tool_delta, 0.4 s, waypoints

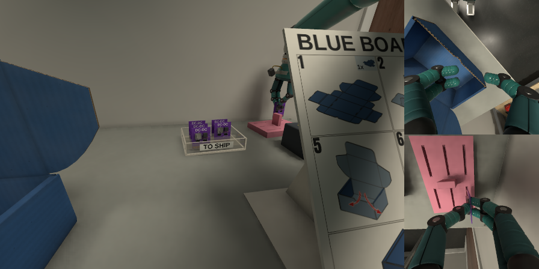R 321 118 656, -3 99 12, -31 -12 94, 0, tips 0 -9 144, 12 5 146, -12 5 146. L -323 75 -13, 0 100 0, -61 0 -79, 40, tips 0 29 130, 12 -28 130, -12 -28 130. Base. Head -51 22. Camera 1072, 0 37 93, 100 0 0

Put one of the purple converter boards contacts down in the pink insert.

R501499505500500501500t500513494i500489495m500487494 L500500500500500500499t500500500i500499500m500500499 B500500500
